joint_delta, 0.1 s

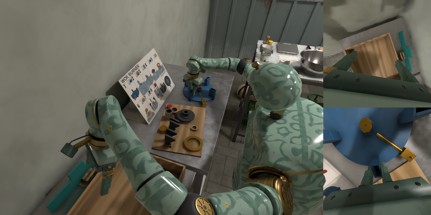R joints 94 69 -79 96 -130 115 96, 497 -418 59, 1 1 -100, -95 30 0, 21. L joints 148 45 -117 79 146 -130 129, 551 388 308, 17 29 -94, 84 -54 -2, 110. Torso joints 258. Base. Camera 246 588 815, 32 -69 -65, -92 -40 -3

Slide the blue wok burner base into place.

R500513497522505496461479 L501500500501500500501500 B500500500
